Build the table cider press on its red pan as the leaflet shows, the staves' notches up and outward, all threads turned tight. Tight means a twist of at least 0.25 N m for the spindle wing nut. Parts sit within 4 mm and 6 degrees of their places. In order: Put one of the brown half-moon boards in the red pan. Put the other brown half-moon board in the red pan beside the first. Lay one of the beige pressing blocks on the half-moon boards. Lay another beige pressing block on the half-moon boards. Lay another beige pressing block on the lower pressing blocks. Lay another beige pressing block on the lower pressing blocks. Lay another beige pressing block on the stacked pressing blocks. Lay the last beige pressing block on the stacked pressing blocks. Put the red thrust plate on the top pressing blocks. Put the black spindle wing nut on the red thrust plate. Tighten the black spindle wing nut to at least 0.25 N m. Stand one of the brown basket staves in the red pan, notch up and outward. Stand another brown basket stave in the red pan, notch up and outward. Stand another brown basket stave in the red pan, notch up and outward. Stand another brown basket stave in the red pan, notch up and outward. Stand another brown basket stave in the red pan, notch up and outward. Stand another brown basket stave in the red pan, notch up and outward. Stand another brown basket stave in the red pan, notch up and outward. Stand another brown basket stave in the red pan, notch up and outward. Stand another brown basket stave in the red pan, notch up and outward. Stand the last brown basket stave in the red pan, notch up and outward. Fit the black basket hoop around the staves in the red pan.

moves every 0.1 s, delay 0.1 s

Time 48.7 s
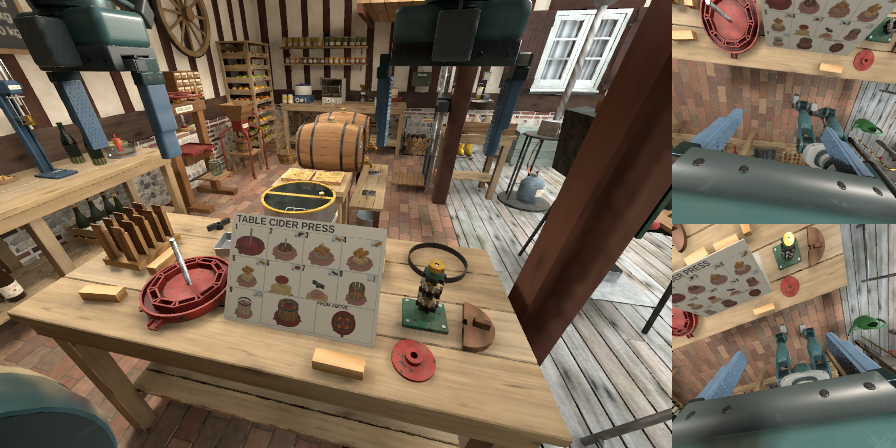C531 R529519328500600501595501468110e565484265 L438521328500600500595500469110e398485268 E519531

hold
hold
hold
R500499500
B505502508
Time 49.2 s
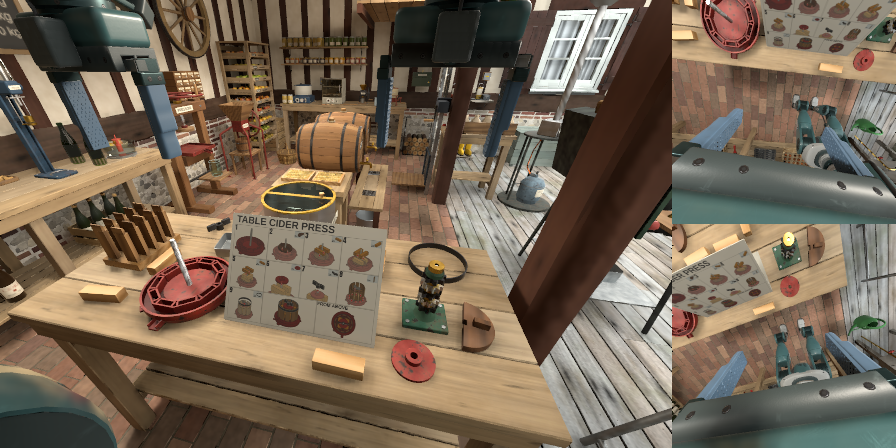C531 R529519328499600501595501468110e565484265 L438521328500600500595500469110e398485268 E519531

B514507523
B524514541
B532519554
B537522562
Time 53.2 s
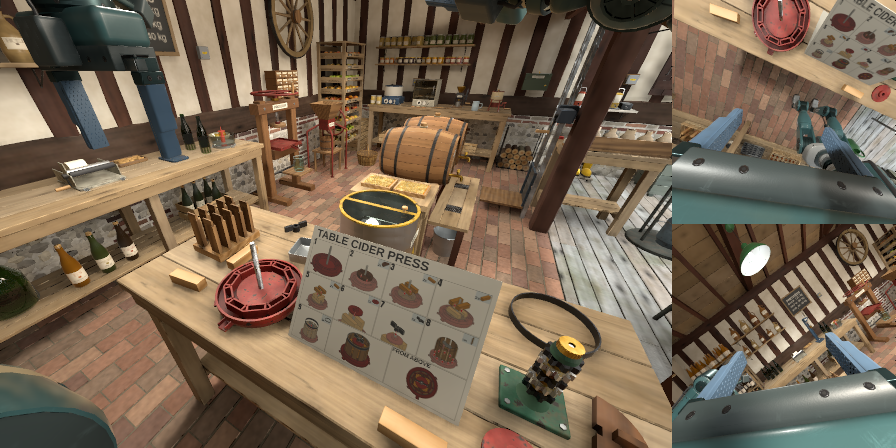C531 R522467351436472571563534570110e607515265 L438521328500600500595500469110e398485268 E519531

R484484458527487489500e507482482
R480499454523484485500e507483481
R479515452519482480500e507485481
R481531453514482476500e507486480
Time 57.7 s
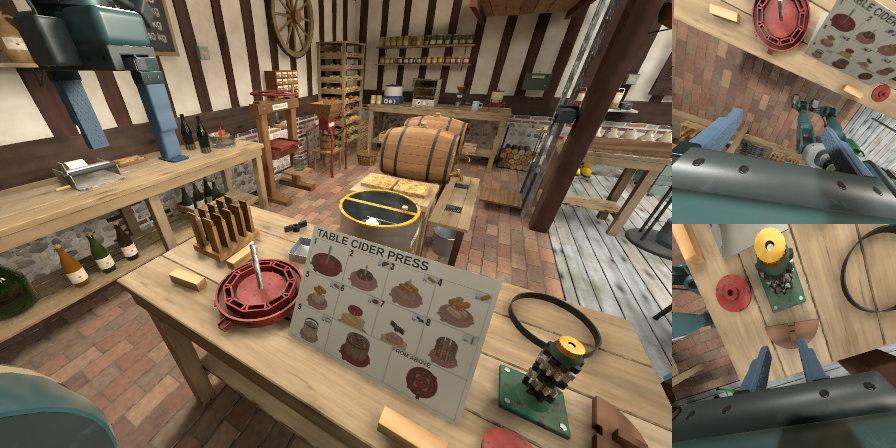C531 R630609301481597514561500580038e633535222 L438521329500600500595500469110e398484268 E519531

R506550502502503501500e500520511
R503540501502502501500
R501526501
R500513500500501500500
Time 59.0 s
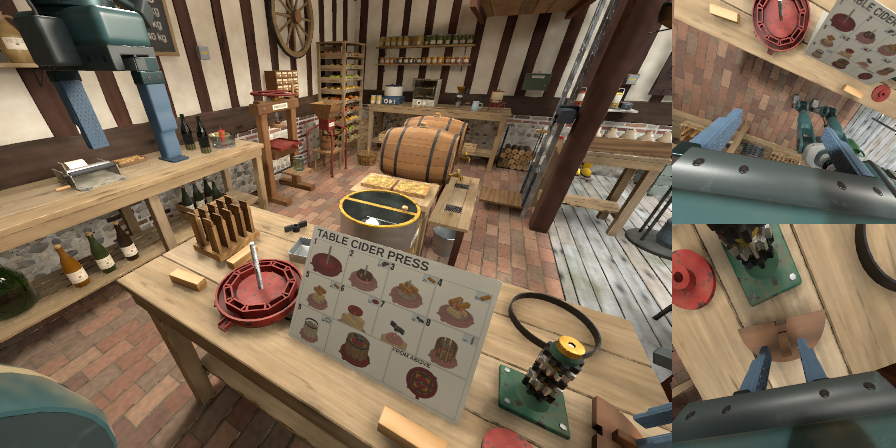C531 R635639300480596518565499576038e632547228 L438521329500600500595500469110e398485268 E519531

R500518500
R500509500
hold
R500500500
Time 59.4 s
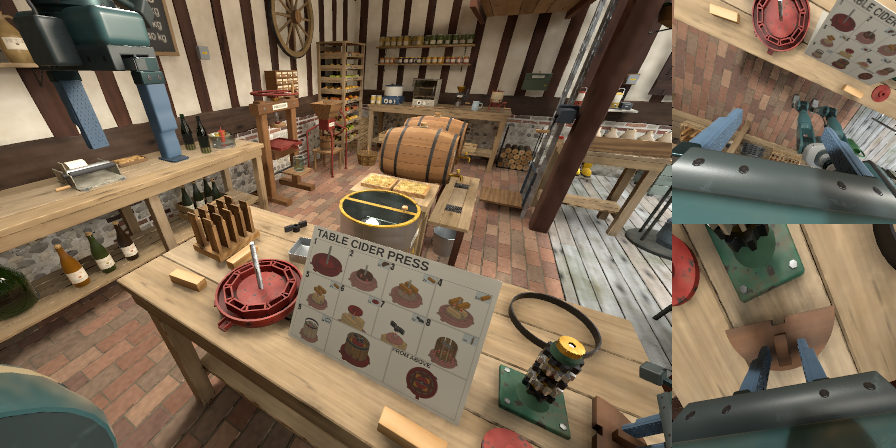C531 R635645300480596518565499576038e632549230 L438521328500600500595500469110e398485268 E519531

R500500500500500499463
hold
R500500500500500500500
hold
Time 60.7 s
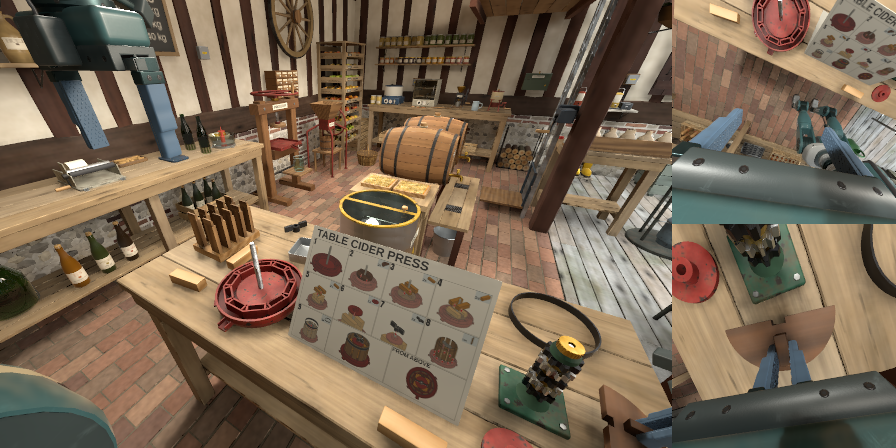C531 R633629300479596516556499583015e633543225 L438521328500600500595500469110e398485268 E519531

R491446507500483500500e500482499
R488447508500482500500e499483503
R485448510500480500500e498485508
R483449511500479500500e497485513
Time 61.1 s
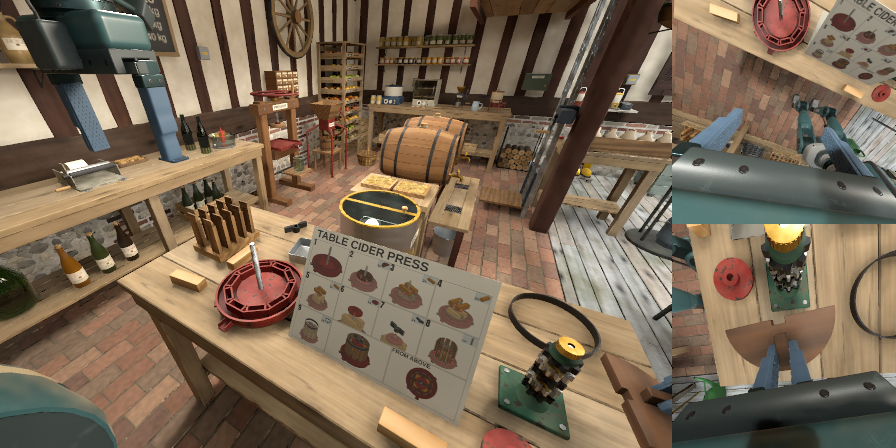C531 R628606303476597510532499595015e633536226 L438521328500600500595500469110e398485268 E519531

R482450513500477501500e495483517
R480451514500475501500
R479452515500474500500
R477454517500471500500
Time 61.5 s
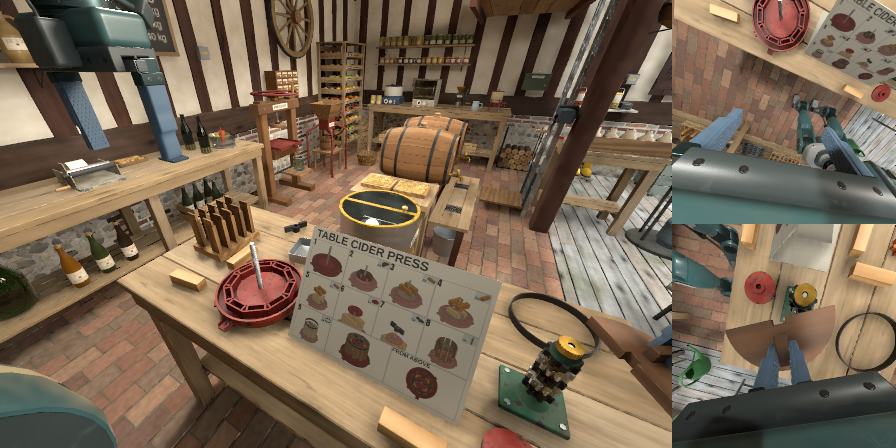C531 R620585309473596500496499600015e630529234 L438521328500600500595500469110e398485268 E519531

R476457518500469500500
R478465516500468500500
R482473513500469500500
R488485509500475500500
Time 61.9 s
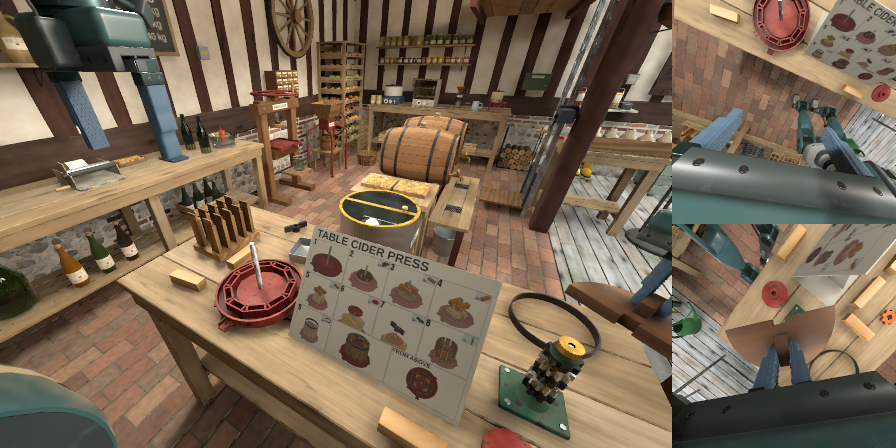C531 R611570316477596488451499587015e623522248 L438521328500600500595500469110e398485268 E519531

R494495504500483500500
R498500501500491500500
hold
hold
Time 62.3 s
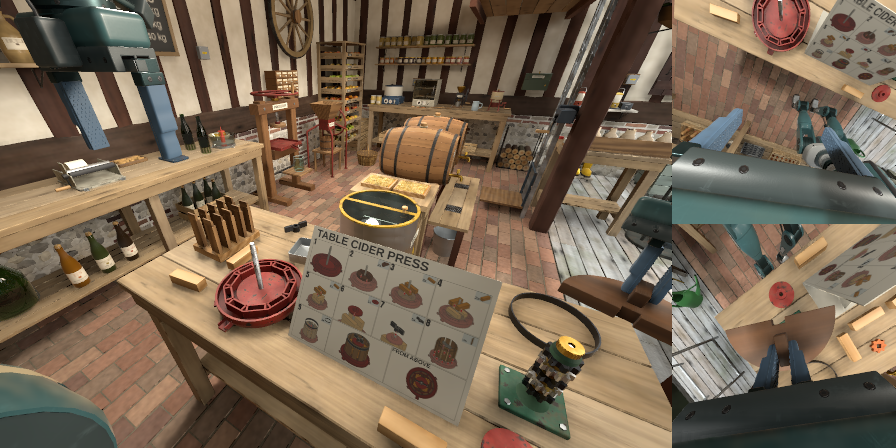C531 R609568317479597484437499578015e621522251 L438521328500600500595500469110e398485268 E519531

hold
B501501502
B503504510
B507508521
B512512532
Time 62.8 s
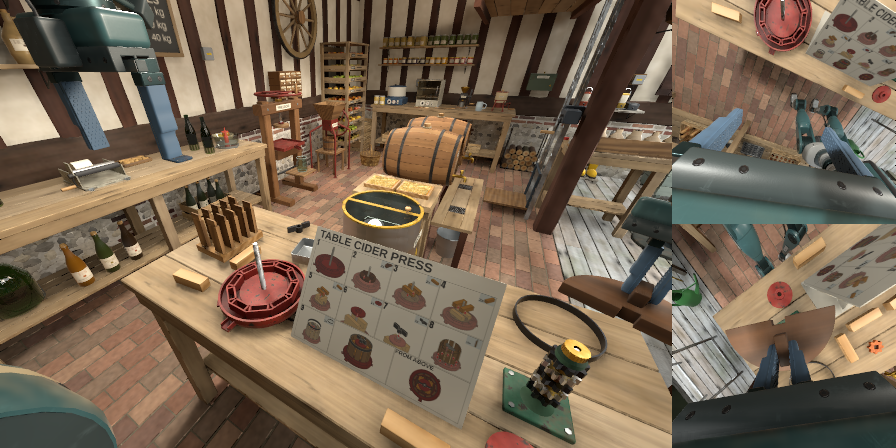C531 R609569317479597485438499578015e621522251 L438521329500600500595500469110e398485268 E519531

B516516542
B519520551
B522523560
B524526567
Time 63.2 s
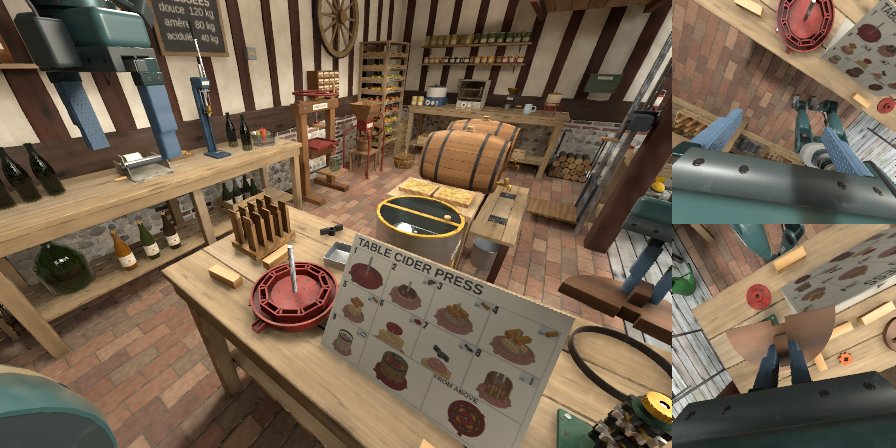C531 R609569317479597484438499578015e621522251 L438521328500600500595500469110e398485268 E519531

B526528572
B527530576
B527531579
B528532580
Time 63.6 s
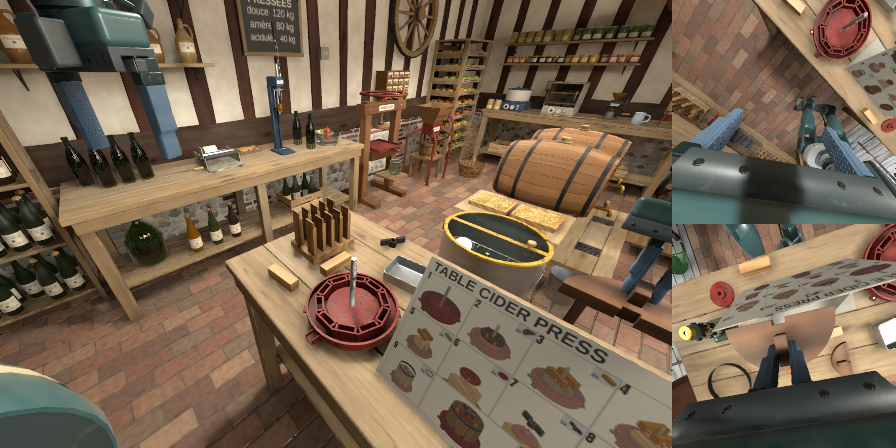C531 R609569317479596484438499578015e621522251 L438521328500600500595500469110e398485267 E519531

B528531579
B527530577
B526529574
B524527569
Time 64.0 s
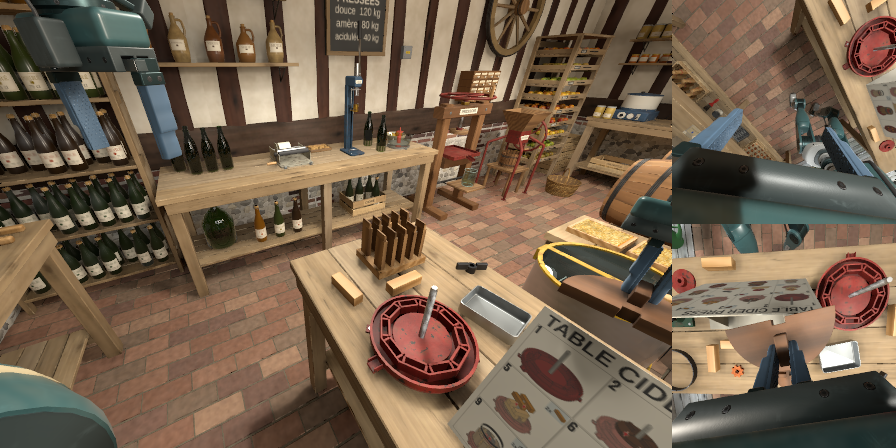C531 R609569317479597484438499578015e621522251 L438521328500600500595500469110e398485268 E519531

B522524561
B519521553
B516517545
B513513536
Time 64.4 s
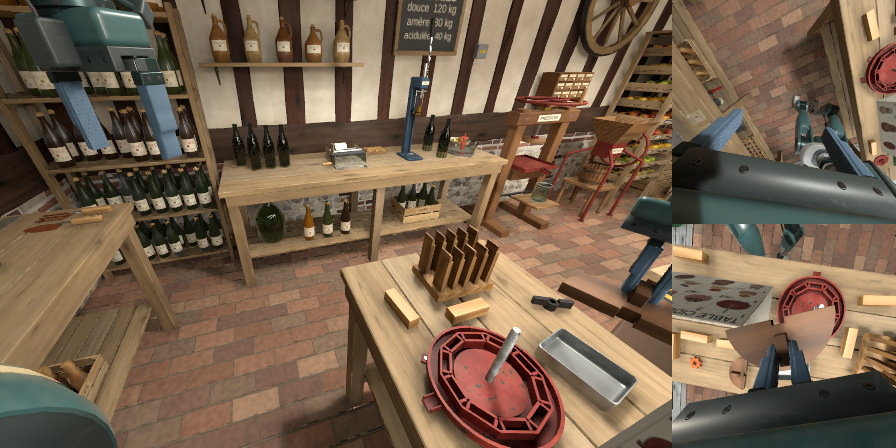C531 R609569317479597484438500578015e621522251 L438521328500600500595500469110e398485267 E519531

B509509525
B505505513
hold
hold
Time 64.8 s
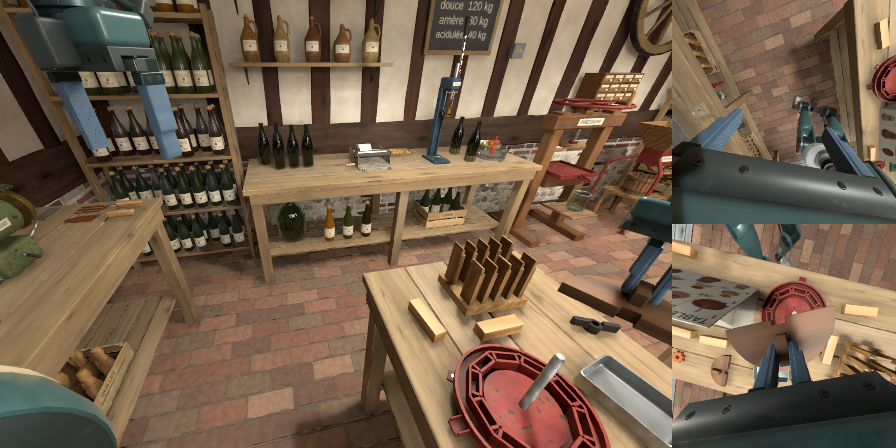C531 R609568317479597484438499578015e621522251 L438521328500600500595500469110e398485267 E519531

hold
hold
hold
E494501
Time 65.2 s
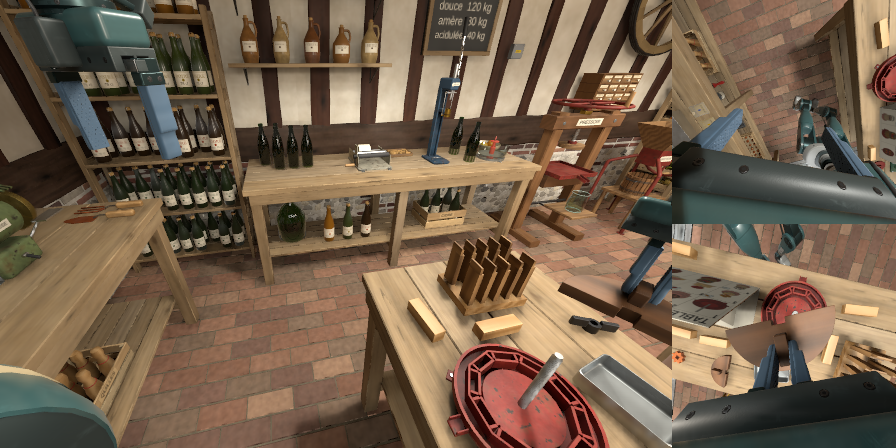C531 R609568317479597484438499578015e621522251 L438521328500600500595500469110e398485268 E519531

E475505
E444510
E410516
E381521
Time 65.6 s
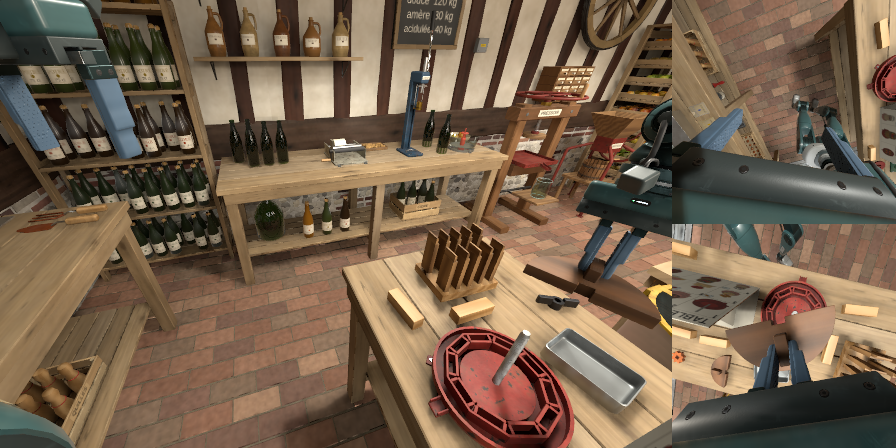C533 R590568336483597481424499565015e615521273 L420520315500600500599500487110e392484248 E508533

E361525
E353526
E358525
E376522
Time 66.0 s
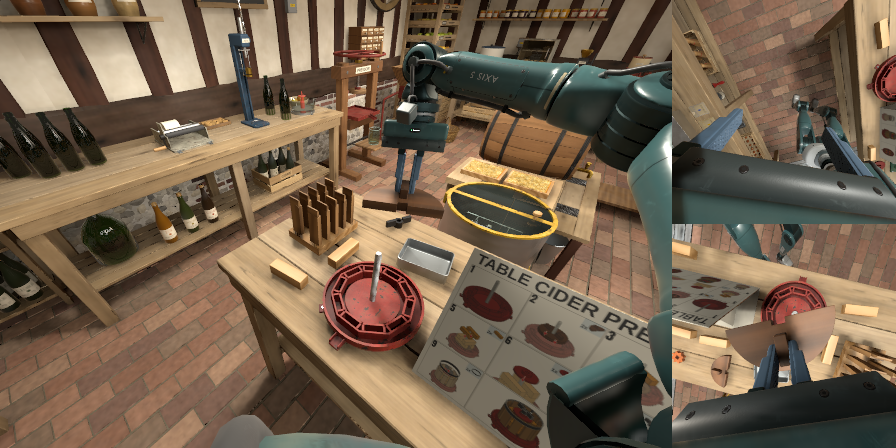C539 R513565369497597474401499511015e569519331 L384518256500600500589500546110e400481184 E474540

E406517
E442510
hold
hold
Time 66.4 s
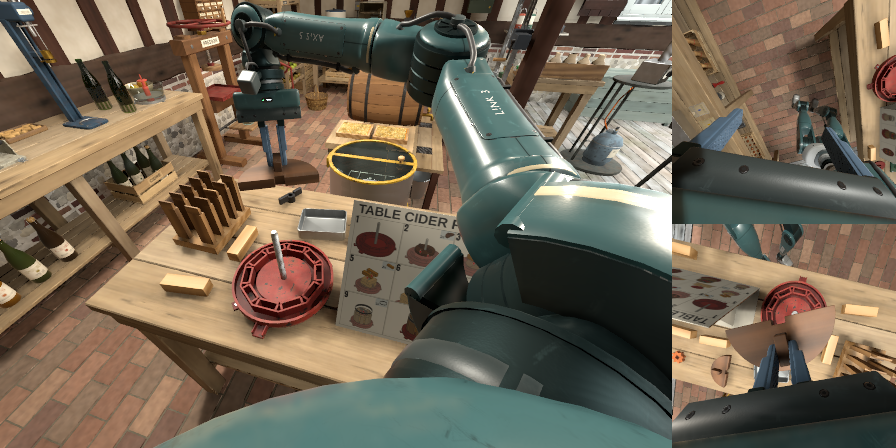C543 R467564366505597474402499478015e532518348 L382517218500600500570500572110e419480155 E455543

hold
hold
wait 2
R496500498500493500500
R491502495500485500500
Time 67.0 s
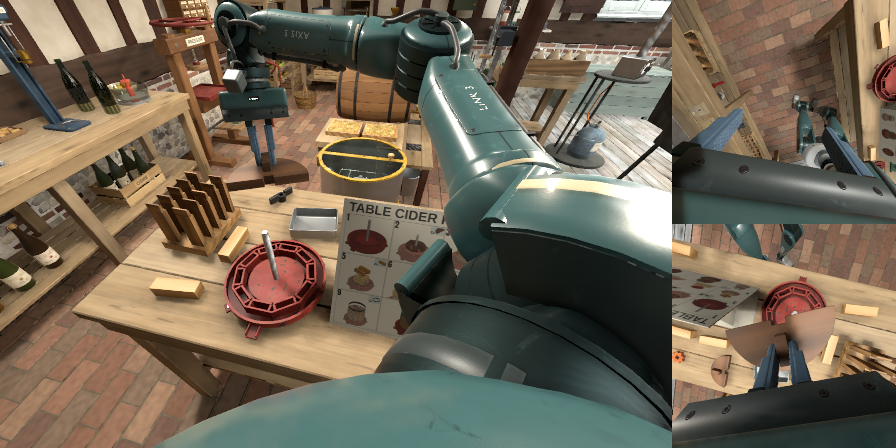C543 R465564366505597475403499476015e530517349 L382517216500600500569500573110e420480154 E454543

R485507491500477500500
R482512490500472500500
R480517489500469500500
R480520489500468500500
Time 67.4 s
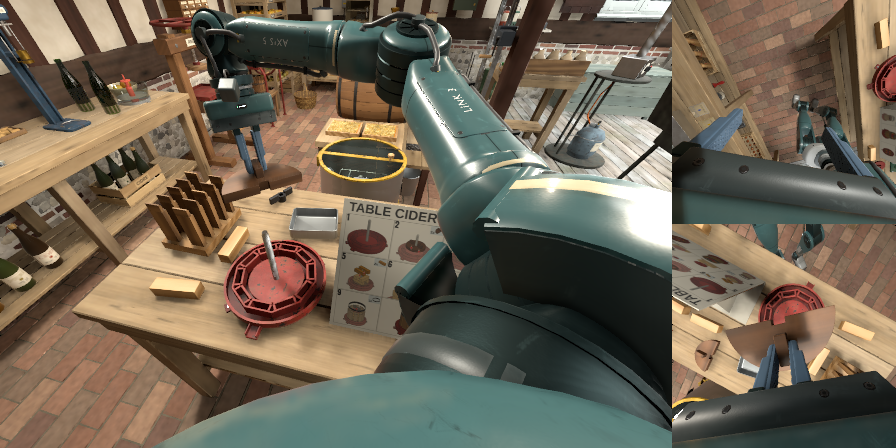C543 R459568362514597479418500443015e520519348 L382517216500600500569500573110e420480154 E454543

R480524490500468500500
R479529490500468500500
R480536490500470500500
R482542491500473500500
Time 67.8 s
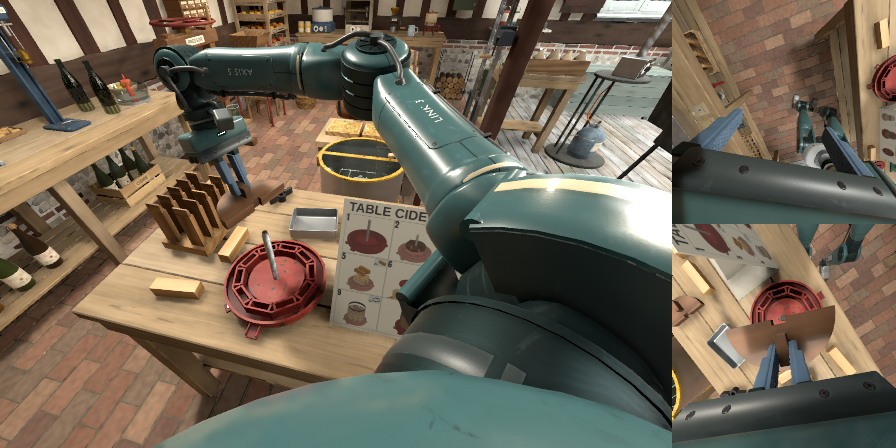C543 R450580358523597488453500412015e508525345 L382517216500600500569500573110e420480154 E454543

R488546494500481500500
R493548497500489500500
R497550499e492522498
R499550499e493522497
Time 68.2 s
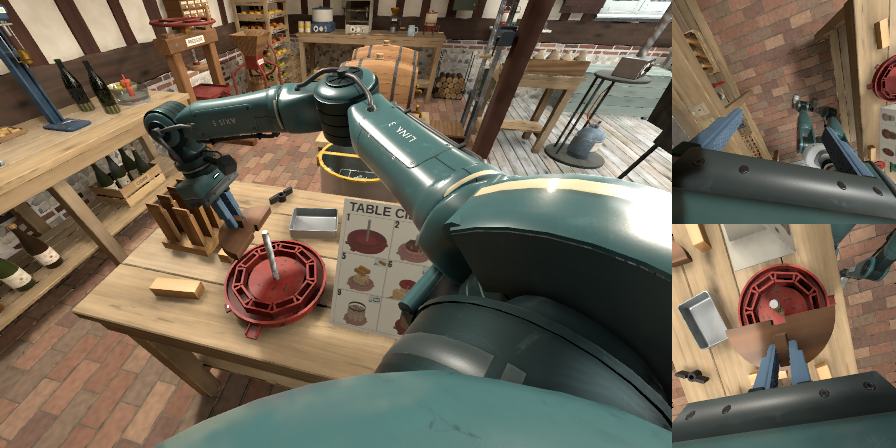C543 R445600356526596494477501403015e503534344 L382517216500600500569500573110e420480154 E454543

R500548500e493524497
R500544500e493524496
R499533500500500501500e494516496
R500522500e496510497
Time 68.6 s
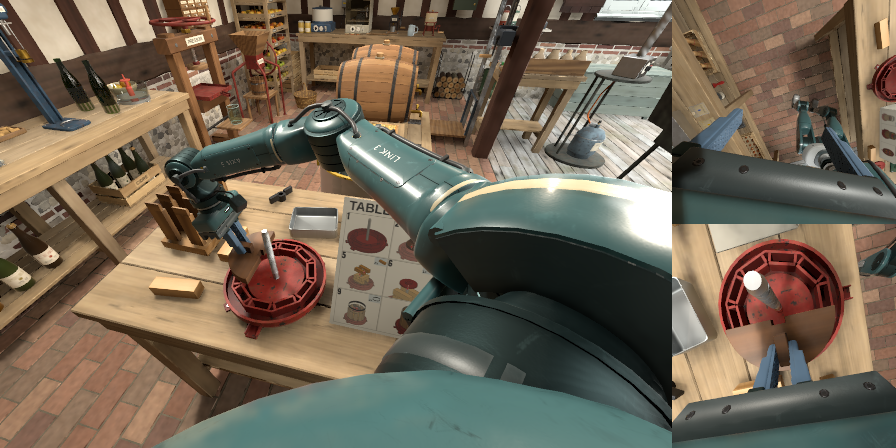C543 R445620356526596494476501403015e500543342 L382516216500600500569500573110e420480154 E454543

R500511500e499507499
Re499503500
hold
hold
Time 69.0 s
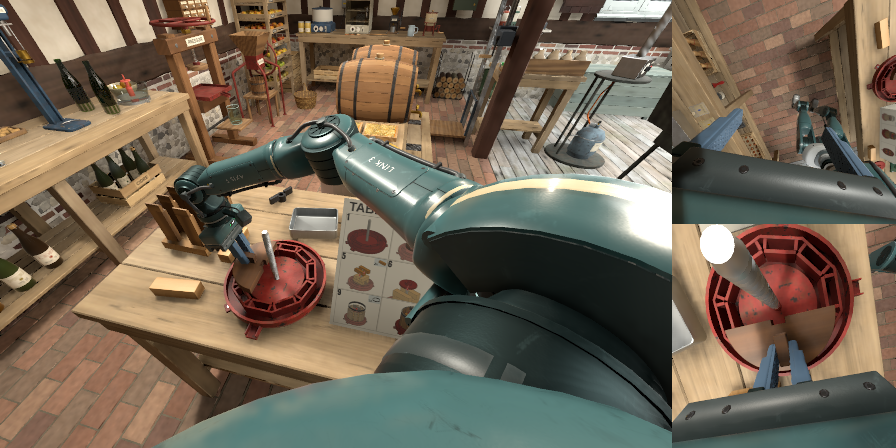C543 R445624356525597494476501403015e499545342 L382517216500600500569500573110e420480154 E454543

hold
hold
R510504498500500499500
R518509496
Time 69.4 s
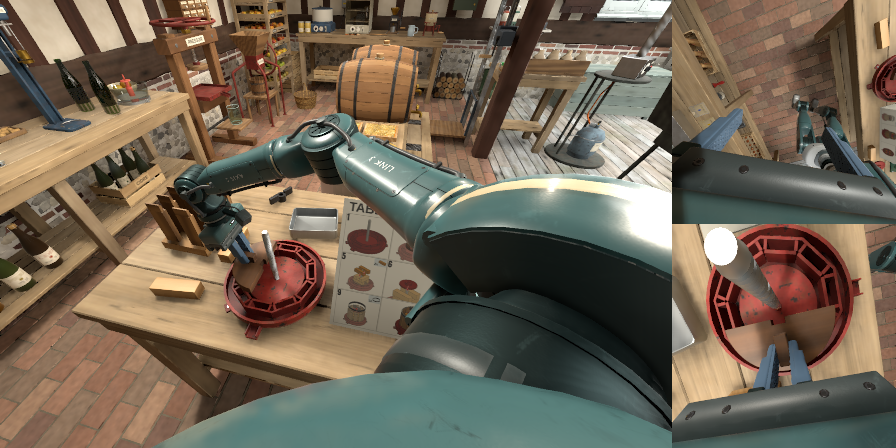C543 R446625355526596495476501403015e501545343 L382517216500600500569500573110e420480154 E454543

R515514497
R506516499
R502516500
R500513500
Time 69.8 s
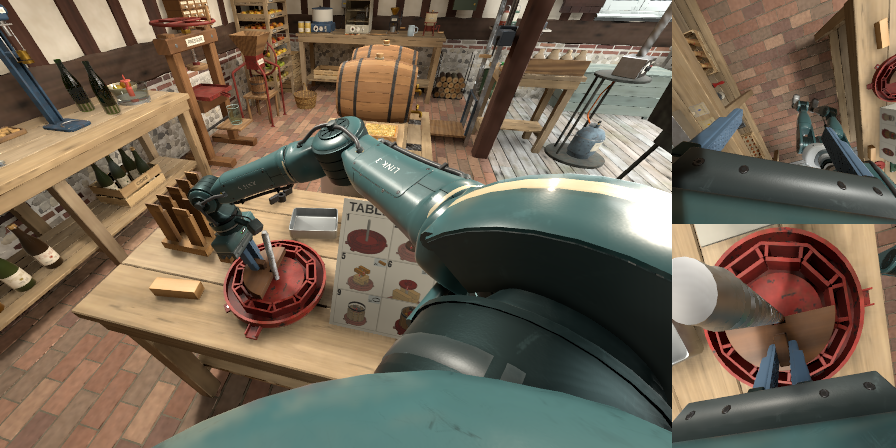C543 R450631355526596494476501403015e503548344 L382517216500600500569500573110e420480154 E454543

R500507500
hold
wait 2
R500500500500499500514
hold
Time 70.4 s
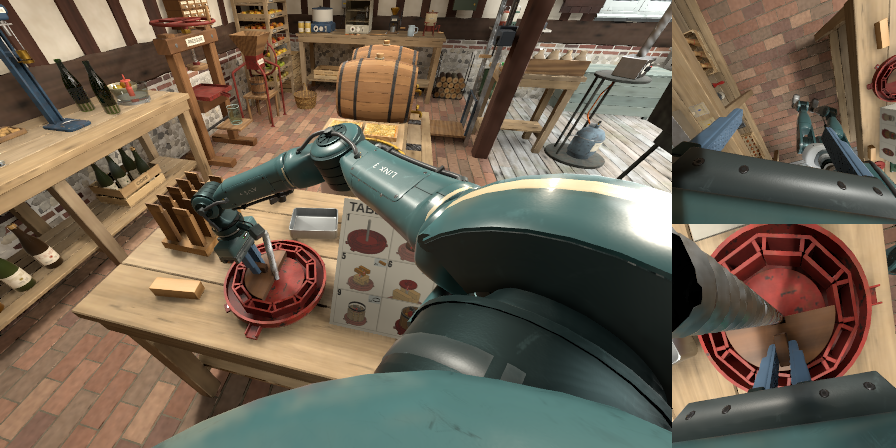C543 R450633355526596495477501403015e503549343 L382517216500600500569500573110e420480154 E454543

hold
hold
hold
hold
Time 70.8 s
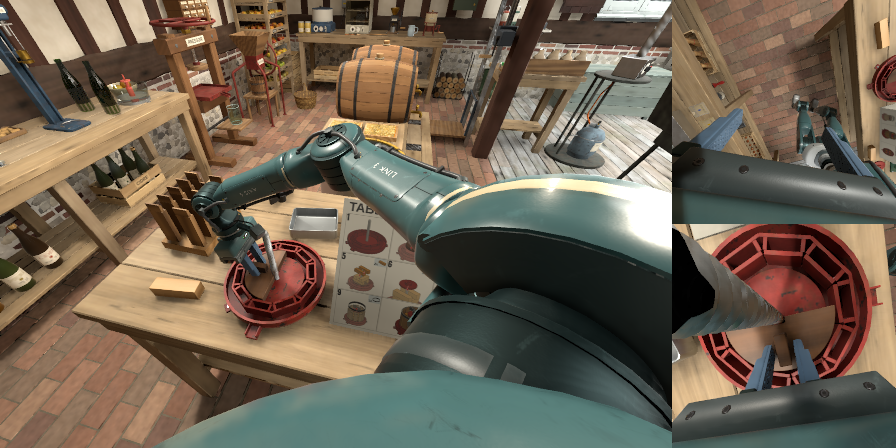C543 R450633355526596495477501403029e503549343 L382517216500600500569500573110e420480154 E454543

hold
hold
R500488500
R500475500
R500461500
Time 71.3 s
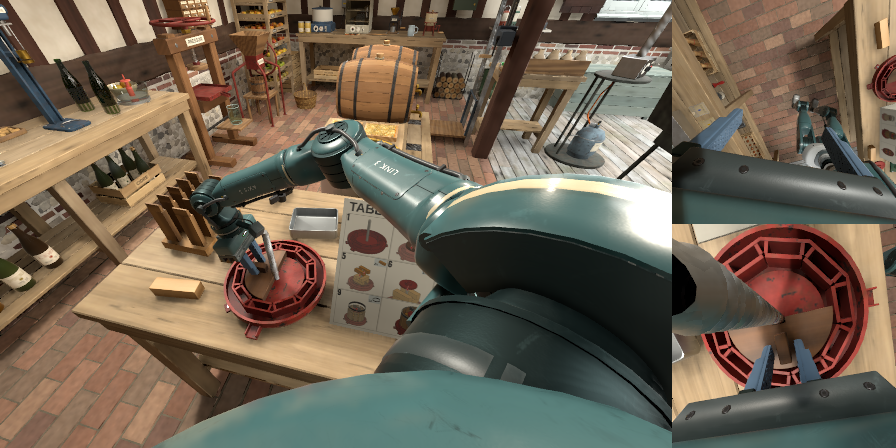C543 R450628355526596495477501403029e504546344 L382517216500600500569500573110e420480154 E454543

R500453500500501500509
R500447501
R500447501
R500447500
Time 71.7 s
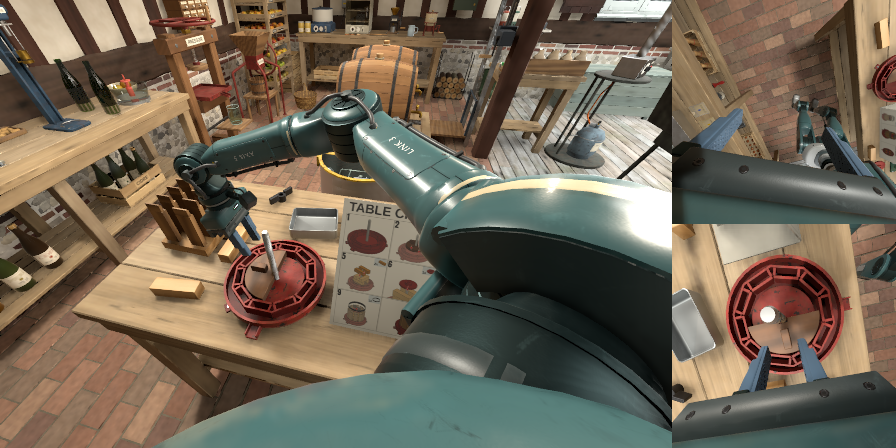C543 R450607355525597495477501403038e508535346 L382517216500600500569500573110e420480154 E454543

R502449502
R515462510500499502500
R529477518501500504500
R540491524501500506500e549491510
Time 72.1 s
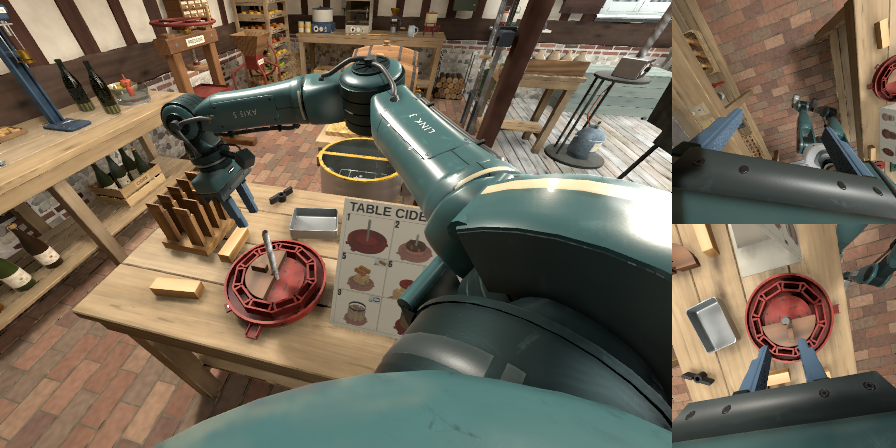C543 R457590359523597495477501403038e518527349 L382517216500600500569500573110e420480154 E454543

R543498526501500507500
R544502526501500507500
R544504526502500507500
R544505527502500507500
